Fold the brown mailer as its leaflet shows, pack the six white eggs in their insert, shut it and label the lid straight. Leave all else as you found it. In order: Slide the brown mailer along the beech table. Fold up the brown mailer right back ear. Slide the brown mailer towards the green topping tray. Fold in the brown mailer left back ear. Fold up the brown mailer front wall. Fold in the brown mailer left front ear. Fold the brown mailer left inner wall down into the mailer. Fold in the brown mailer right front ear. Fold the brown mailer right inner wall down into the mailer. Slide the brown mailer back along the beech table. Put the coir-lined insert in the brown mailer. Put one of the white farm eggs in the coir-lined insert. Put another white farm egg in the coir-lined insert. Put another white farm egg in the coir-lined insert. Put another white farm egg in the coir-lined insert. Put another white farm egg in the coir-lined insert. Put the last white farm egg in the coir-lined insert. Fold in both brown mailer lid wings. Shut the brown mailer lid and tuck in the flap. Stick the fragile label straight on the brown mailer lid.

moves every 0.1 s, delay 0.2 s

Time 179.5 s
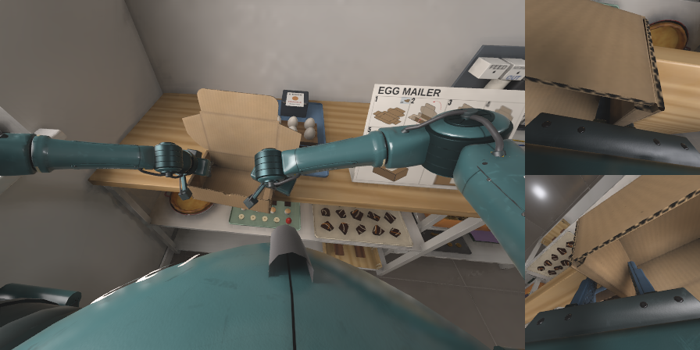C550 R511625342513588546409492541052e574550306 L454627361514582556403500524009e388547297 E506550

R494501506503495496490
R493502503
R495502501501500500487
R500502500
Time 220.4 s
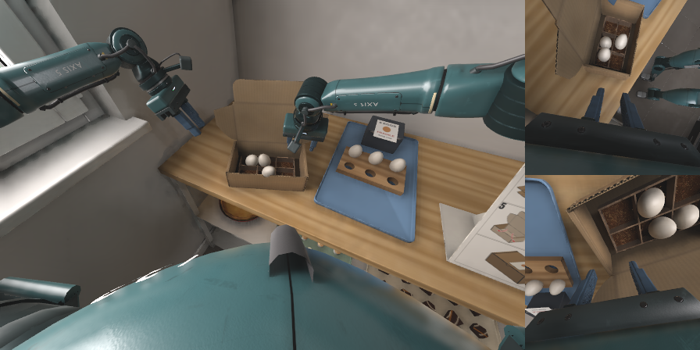C550 R535606365508594534403500523058e583530303 L459585360547588497492501400030e390541299 E506550

R566499497500505500500
R565499498499504500500e534499476
R560503508499505500500e522502483
R551509525500506500500e505509497
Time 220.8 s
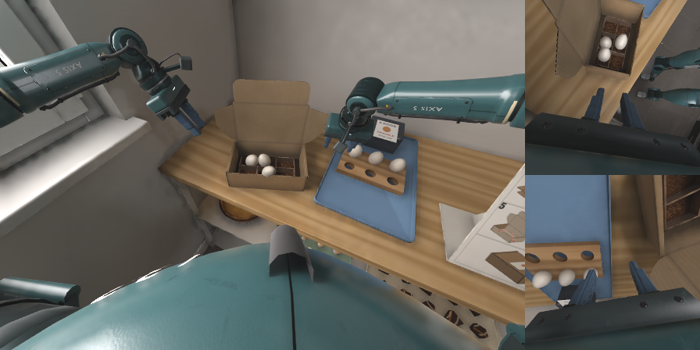C550 R563606364510594533404500529058e602530293 L459585360547588497492501400030e390541300 E506550

R536512527
R516506515500502499500
hold
hold
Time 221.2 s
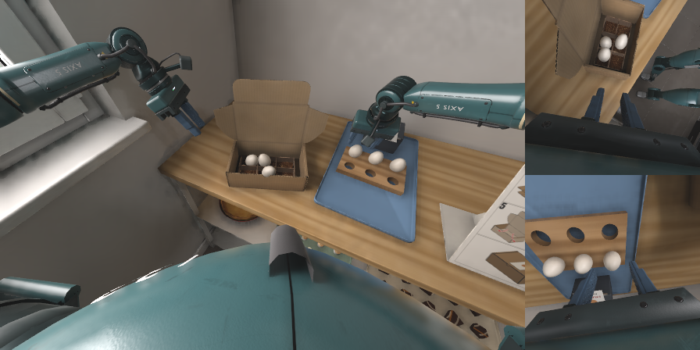C550 R583609372512594532406500535058e607532290 L459585360547588497492501400030e390541299 E506550

hold
R503517508
R505532514
R505534513
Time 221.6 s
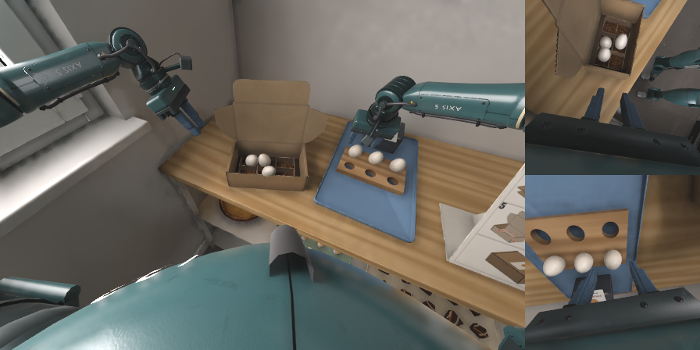C550 R583609373513594532407501536058e606533290 L459585360547588497492501400030e390541300 E506550

R503526510
R502514505
hold
hold
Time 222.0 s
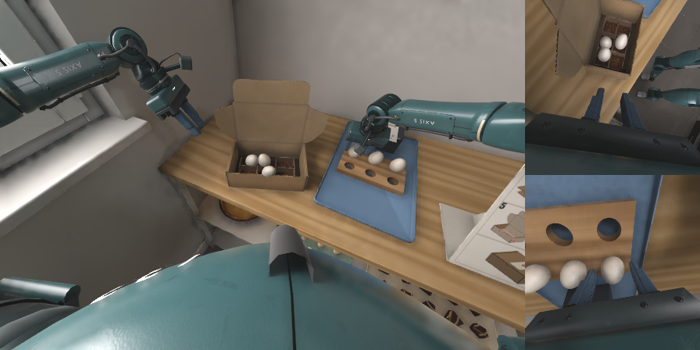C550 R585623377513594532407501536058e601541294 L459585360546588497492501400030e390541300 E506550

R500500499500500500497
hold
R500500500500500500497
hold
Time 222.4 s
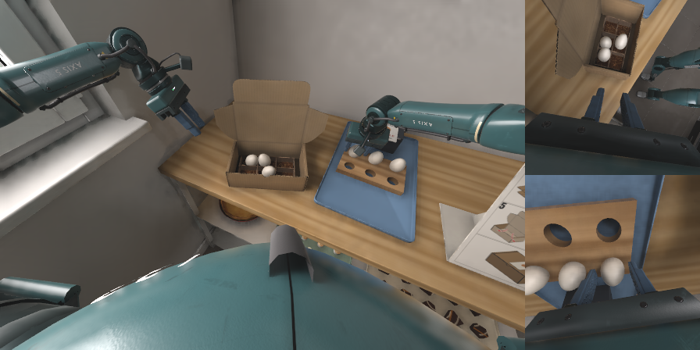C550 R585623377513594532407501536055e601542295 L459585360547588497492501400030e390541300 E506550

R500500500500500500497
hold
R500500500500500500497
hold
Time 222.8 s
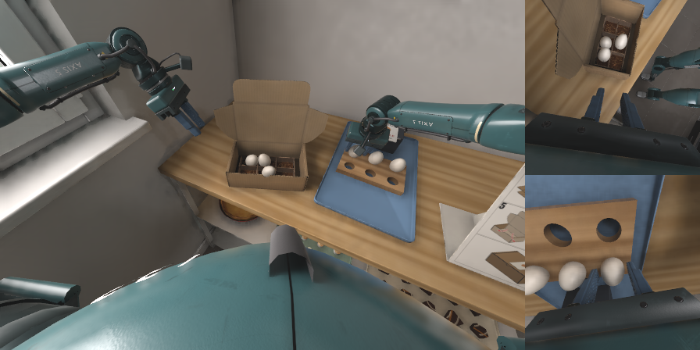C550 R585623377513594532407501536050e601542295 L459585360547588497492501400030e390541300 E506550

R500500500500500500497
hold
R500500500500500500497
hold
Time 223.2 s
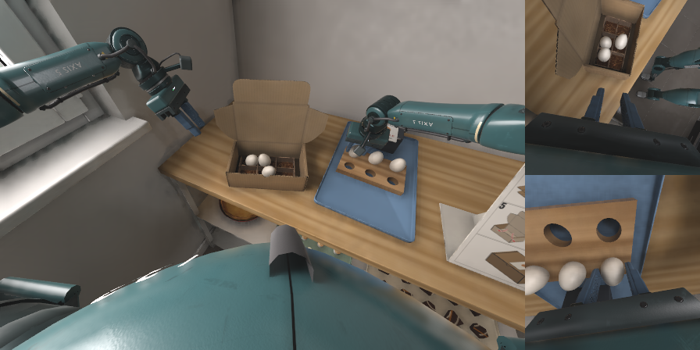C550 R585623377513594532407501536044e601542295 L459585360547588497492501400030e390541300 E506550

R500500500500500500497
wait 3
R499482499
R497464496500499500500
R487459482500497500500
